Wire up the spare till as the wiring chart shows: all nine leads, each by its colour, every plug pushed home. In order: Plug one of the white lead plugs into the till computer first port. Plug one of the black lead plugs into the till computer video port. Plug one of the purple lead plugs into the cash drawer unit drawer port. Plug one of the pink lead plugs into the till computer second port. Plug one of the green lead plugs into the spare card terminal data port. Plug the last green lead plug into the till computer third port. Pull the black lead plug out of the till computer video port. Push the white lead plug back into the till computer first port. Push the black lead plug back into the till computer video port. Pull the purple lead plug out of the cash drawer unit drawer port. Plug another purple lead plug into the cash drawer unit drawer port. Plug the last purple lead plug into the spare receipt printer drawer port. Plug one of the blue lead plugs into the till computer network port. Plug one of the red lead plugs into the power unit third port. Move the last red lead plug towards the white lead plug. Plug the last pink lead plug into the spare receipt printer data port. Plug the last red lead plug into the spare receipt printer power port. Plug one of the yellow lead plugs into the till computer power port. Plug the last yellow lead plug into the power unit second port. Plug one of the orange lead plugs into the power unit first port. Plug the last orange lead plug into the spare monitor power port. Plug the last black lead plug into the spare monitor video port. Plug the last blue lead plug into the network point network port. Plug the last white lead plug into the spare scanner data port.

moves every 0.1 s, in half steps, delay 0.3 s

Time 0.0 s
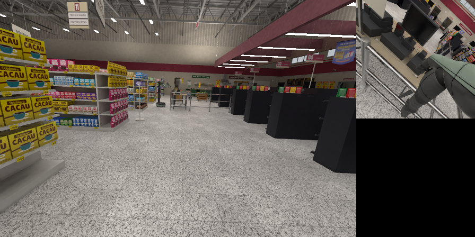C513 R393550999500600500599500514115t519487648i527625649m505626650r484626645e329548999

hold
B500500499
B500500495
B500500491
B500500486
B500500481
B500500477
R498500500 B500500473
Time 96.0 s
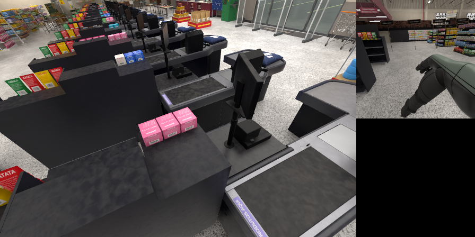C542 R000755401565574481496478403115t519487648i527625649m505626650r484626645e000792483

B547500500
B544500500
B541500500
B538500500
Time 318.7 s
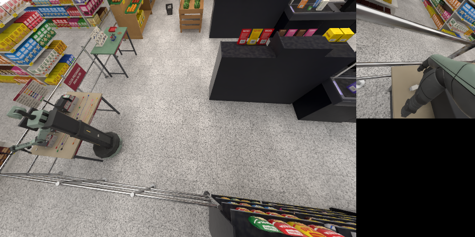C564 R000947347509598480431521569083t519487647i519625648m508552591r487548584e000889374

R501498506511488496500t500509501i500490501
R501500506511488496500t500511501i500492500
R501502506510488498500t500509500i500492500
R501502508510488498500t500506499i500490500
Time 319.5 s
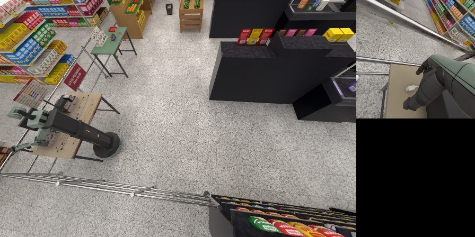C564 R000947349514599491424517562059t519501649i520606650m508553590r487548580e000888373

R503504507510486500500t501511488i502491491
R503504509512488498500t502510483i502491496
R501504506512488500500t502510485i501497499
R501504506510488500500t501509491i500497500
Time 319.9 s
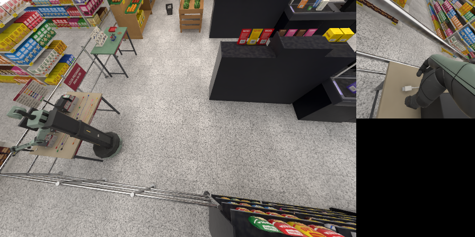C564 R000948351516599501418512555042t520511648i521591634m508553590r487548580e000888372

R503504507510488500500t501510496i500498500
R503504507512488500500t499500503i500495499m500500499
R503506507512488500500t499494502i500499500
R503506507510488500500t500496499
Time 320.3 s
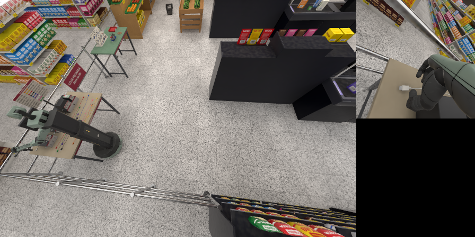C564 R000949353516598512413509548025t522524630i523584630m508553590r487548579e000889371

R501506506510488502500t501503497i500501500
R501506506512488502500t501503498
R503504507512488502500t500504499
R503504507510486502500t500502500i500499500
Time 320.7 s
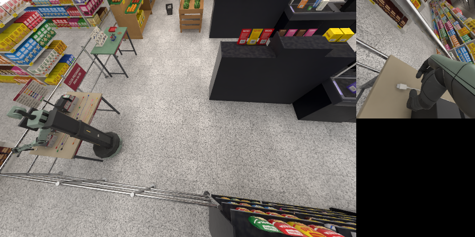C564 R000950355515596522409505540025t521523631i523581631m508552589r487548580e000891371

R503506507510486502500t501508498i501492497m500500498r500500498
R503506507512488502500t500501500i500500501m500500501r500500501
R505508507512488502500t500501501i500502501m500500501r500500501
R503508507512488504500t500499501
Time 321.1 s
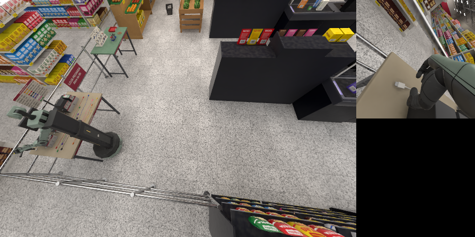C564 R000951357511594531405501531020t522528629i523582630m508553589r487548579e000894371

R503506507512488504500
R503506507510488503500
R503508507510488503500
R503510505512488504500
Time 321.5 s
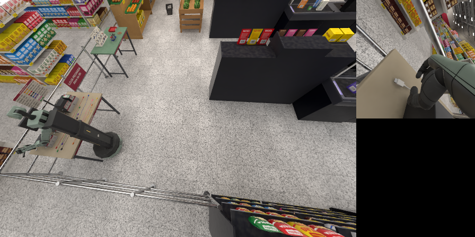C564 R000952359505591540402496522017t522531629i523581631m508552590r487548580e000898372

R503508505510490503500
R502504502504494501500
R500502500502498500500
hold
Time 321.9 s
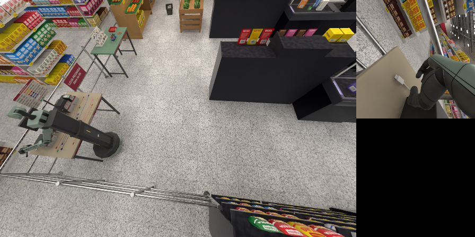C564 R000954360499588548401492512017t522531629i523582631m508552590r487548580e000902373

hold
R500512486
R500524474
R502530476500500502500
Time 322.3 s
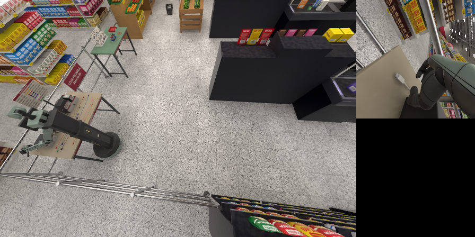C564 R000954361497587550401491509017t522531629i523582631m508552590r487548580e000903373

R500528484
R501524492
R500518498
R500510500
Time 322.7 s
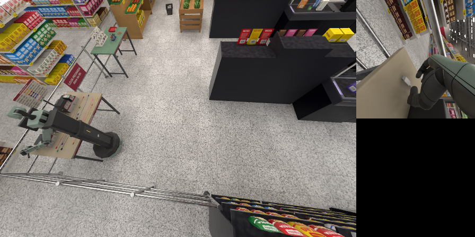C564 R000959357497587550401491509017t522531629i523582631m508552590r487548580e000901371

hold
hold
hold
hold
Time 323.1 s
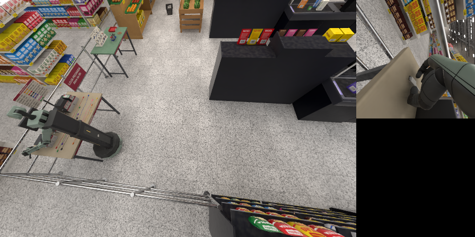C564 R000963356496587550401491509017t522531629i523582631m508552590r487548580e000899370

R500504500
R500508500
R500508500
R500506500
R502506500
R500510500
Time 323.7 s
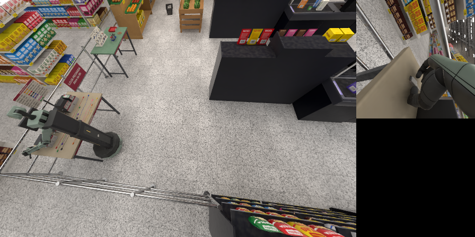C564 R000964356496587550401491509017t522531629i523582631m508552590r487548580e000899370

R500512500
R500500500
hold
R500500502500500500500t502498502
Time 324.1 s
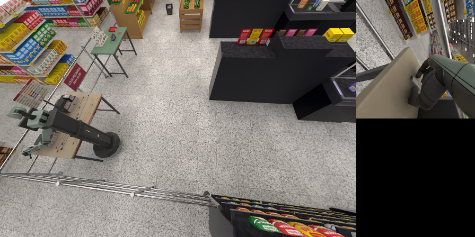C564 R000964355496587550401491509016t521532628i523582631m508552590r487548580e000899369

hold
hold
R500504500
Rt500502500i500498500
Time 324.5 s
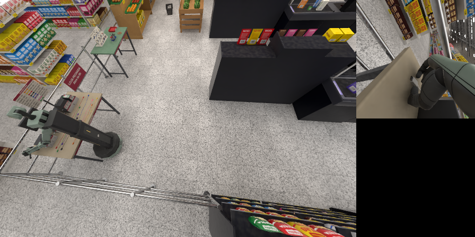C564 R000964355497587550401491509017t522532628i523582631m508552590r487548580e000899370

R500506500t500505500i500495500
Ri500495500
R500506502i501495500
Ri501495500
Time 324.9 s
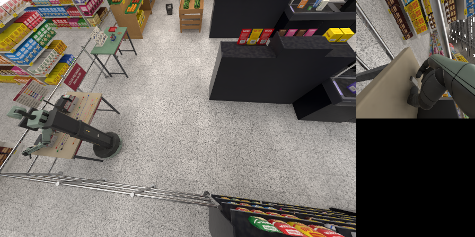C564 R000964355497587549401491509017t522531629i523581631m508552590r487548580e000899370

Rt501501500i501495500
Rt501502500i500495500
Rt501503501i500495500
Rt501503501i500495500
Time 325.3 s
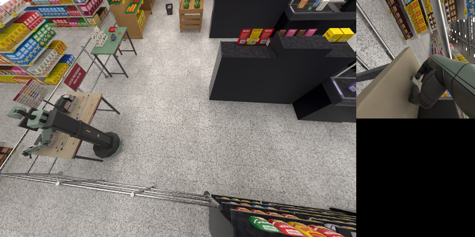C564 R000964355497587549401491509009t521536628i524575631m508552590r487548580e000899370

Rt501503499i501496498r500500499
Rt502510495i502489493m500500497r500500497
Rt503518490i504483488m500500496r500500496
Rt503519490i504481488
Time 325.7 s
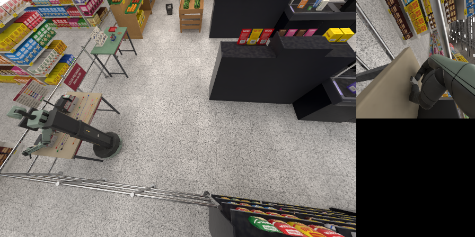C564 R000964355496587549401491509005t522538629i524570632m508552589r487548580e000899370

R500502500t503521490i504480488m500500496r500500496
R500490498m500500496
R500474498m500500496r500500497
R498452498t502518491i503481489m500500496r500501497
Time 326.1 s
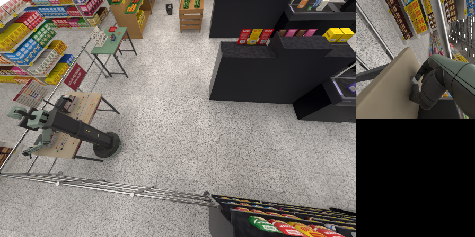C564 R000964355496587549401491509003t522539628i524570630m508553586r487548576e000899370

R498434498t501514493i502485491m500500496r500501497
R499418496t501510496i501489494r500501497
R501408494t502512494i503487492m500500497r500501497
R501400492501500504500t502514493i503485491m500501497r500501497
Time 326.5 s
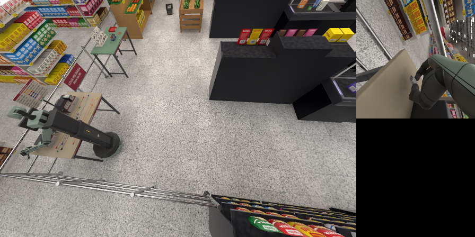C564 R000957355496587549401491509003t522539628i525570631m508553580r487549572e000900370

R503396490502500512500t502516492i503483490
R507394491503502521500t502518491i503481488r499502499
R512396490506502527500t503520489i504479486
R514396488505502531500
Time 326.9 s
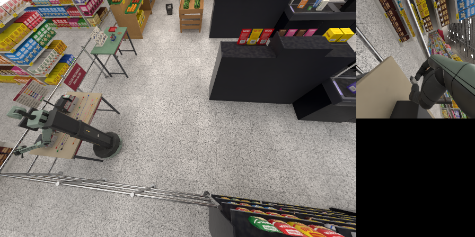C564 R000936353493587549401487508004t522539628i524570631m508553576r487550568e000900369

R516398486505500533500t503522489i502478486
R520398487505500531500
R524398487505502531500
R524400486505502533500
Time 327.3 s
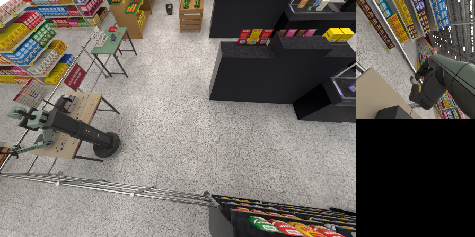C564 R000912351475582551406466509004t522539628i525569631m508554576r486552567e000903368

R526402486507502533500
R528400488507500533500
R530400490505500533500
R532402491504502525500
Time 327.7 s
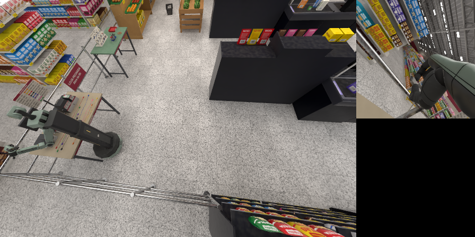C564 R000889348456572553417444508003t521539629i525569632m508554576r486552567e000905365

R536402491503502519500
R540402492504500515500
R546406493502500512500
R552408494502500514500
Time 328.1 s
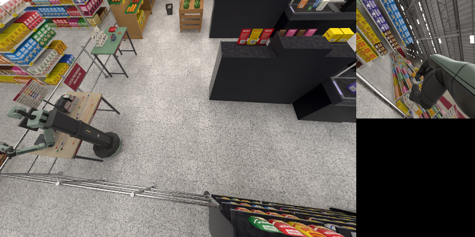C564 R000866346442560555431428506003t521539629i525569632m508554576r486552567e000905362

R554410494502502514500
R557412495502502512500
R561416495502500512500
R565420498502500512500
